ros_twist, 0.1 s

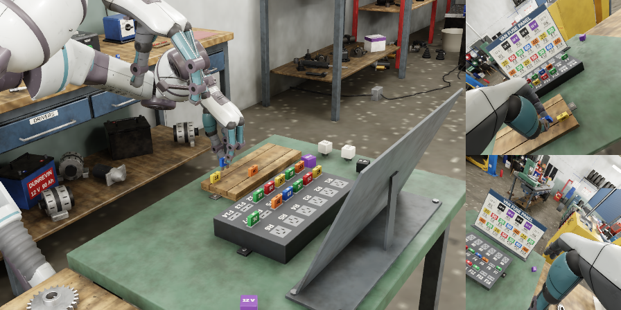R 652 70 365, 0 0 -100, 100 0 0, 119, tips 21 -14 152, 30 130 154, 6 130 155. L 517 386 74, 1 0 -100, -100 3 -1, 0, tips 21 -46 153, 25 -69 155, 9 -54 85. Base. Camera 1252 -545 620, -55 72 -42, 81 59 -5

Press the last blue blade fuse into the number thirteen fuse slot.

right_twist: {linear: {x: 0.000, y: 0.000, z: 0.000}, angular: {x: 0.00, y: 0.00, z: 0.00}}
right_gripper: {position: 0.119}
right_thumb: {thumb_x: 0.000, thumb_y: 0.000, thumb_z: 0.000}
right_index: {index_x: 0.000, index_y: 0.000, index_z: 0.000}
right_middle: {middle_x: 0.000, middle_y: 0.000, middle_z: 0.000}
left_twist: {linear: {x: 0.074, y: -0.066, z: 0.104}, angular: {x: 0.00, y: -0.01, z: 0.09}}
left_gripper: {position: 0.001}
left_thumb: {thumb_x: 0.000, thumb_y: 0.000, thumb_z: 0.000}
left_index: {index_x: 0.000, index_y: 0.000, index_z: 0.000}
left_middle: {middle_x: 0.000, middle_y: 0.000, middle_z: -0.019}
cmd_vel: {linear: {x: 0.000, y: 0.000}, angular: {z: 0.00}}
